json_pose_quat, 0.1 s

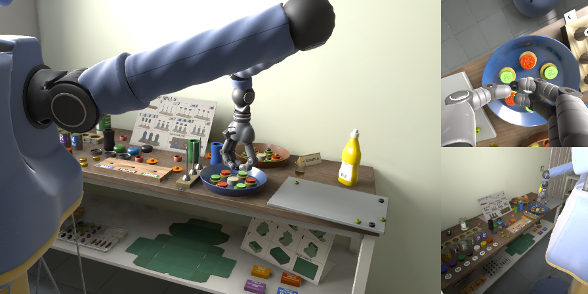R 447 -620 84, 0 0 -100, 65 76 0, 7, tips 0 -17 158, 15 15 160, -15 9 159. Base. Camera -792 -680 577, 94 10 -32, 12 -99 5
{"arm": {"position": [0.447, -0.620, 0.084], "rotation": [0.000, -0.345, -0.939, 0.000], "gripper": 0.007, "thumb": [0.000, -0.017, 0.158], "index": [0.015, 0.015, 0.160], "middle": [-0.015, 0.009, 0.159]}, "base": [0.000, 0.000, 0.000]}

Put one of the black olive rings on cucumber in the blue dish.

{"arm": {"position": [0.467, -0.587, 0.082], "rotation": [-0.002, -0.365, -0.931, -0.003], "gripper": 0.005, "thumb": [0.000, -0.016, 0.157], "index": [0.015, 0.014, 0.160]}}
